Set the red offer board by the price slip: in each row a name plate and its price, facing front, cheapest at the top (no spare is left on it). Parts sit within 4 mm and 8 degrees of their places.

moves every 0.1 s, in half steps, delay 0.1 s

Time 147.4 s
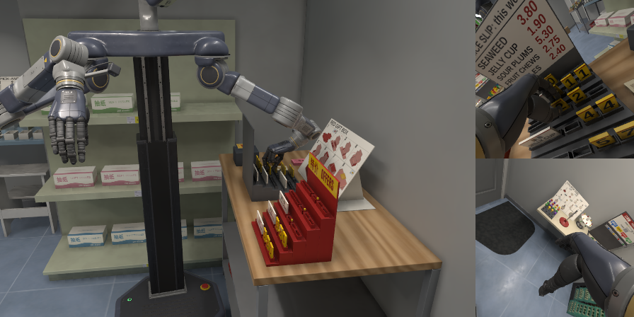C521 R409572454500600500526500403096t515488623i521606624m504606625r487607622l472604602e337560499 L536652628471596495594530514012t515467624i524439625m506440625r490460566l478461559e543578573

Li500505500m500505500
Lt500496500i500505500m500505500
Lt500501500i500506500m500505500
Lt500497499i500502499m500501499
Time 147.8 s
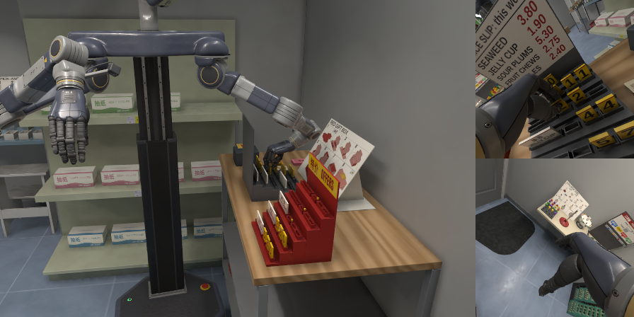C521 R409572454500600500526500403096t515488623i521606624m504606625r487607622l472604602e337560499 L536652628471596495594530514003t515463625i524445626m506445626r490460566l478461559e543578573

Lt501492497i499502498m500502498r500500499l501500499
Lt501486496i499502498m500503498r500500497l501500497
Li499504498m499504498
Li499505498m499505497r500500497l501500497
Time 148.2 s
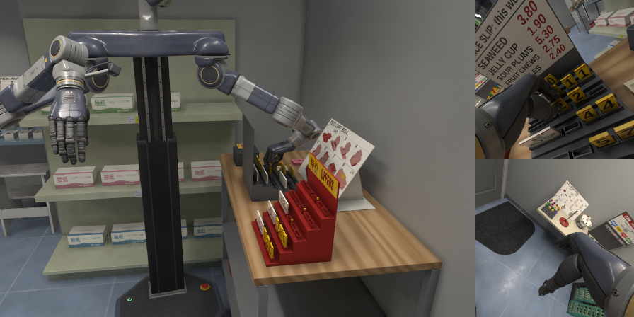C521 R409572454500600500526500403096t515488623i521606624m504606625r487607622l472604602e337560499 L536652628471596495595530514001t515461624i524445625m507445625r490460564l479461557e543578573

L498496500t501490496i499506498m499506497r500500497
L498482498500502498500m500506497l500500498
L499464494500508498500r500500497l500500498
L500450482498520500500
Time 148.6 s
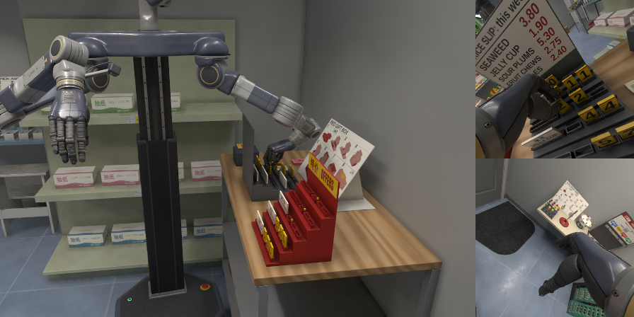C521 R409572454500600500526500403096t515488623i521606624m504606625r487607622l472604602e337560499 L536649628472596496595529513001t515461624i524446625m506446625r490460561l479460555e543577572

L501446466496532500500r500499497l500499498e481478421
L502444452496542498500e465476401
L501444442496550500500e448478390
L500450436496554500500r500499499l500499499e434480392
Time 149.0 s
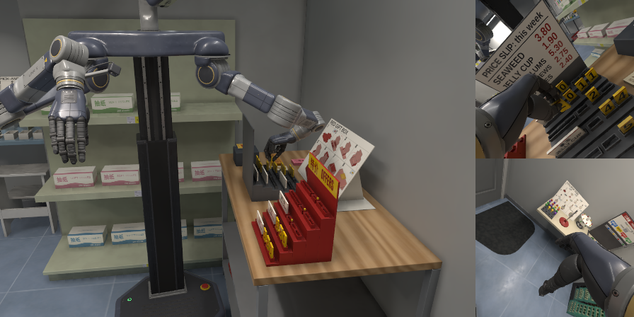C521 R409572454500600500526500403096t515488623i521606624m504606625r487607622l472604602e337560499 L537636618472596502594528482001t515462624i524446625m506446625r490459557l479459552e535572550

L500456434494554501500e422480399
L501464430496554500500e411484408
L501472428496554500500r499499499l500499499e402484417
L501480424496554498500e397486429
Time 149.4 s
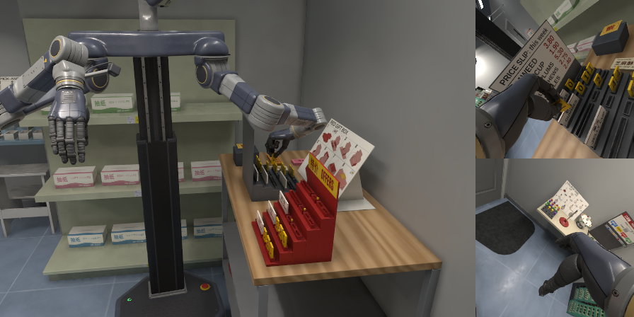C521 R409572454500600500526500403096t515488623i521606624m504606625r487607622l472604602e337560499 L538629604474596509581527448001t515462624i524446625m506446625r490459557l478459552e522569533

L503486419496554498500e390488440
L502492417496554500500e391488452
L502494415496554500500e392488464
L502496415496554498500e391490474
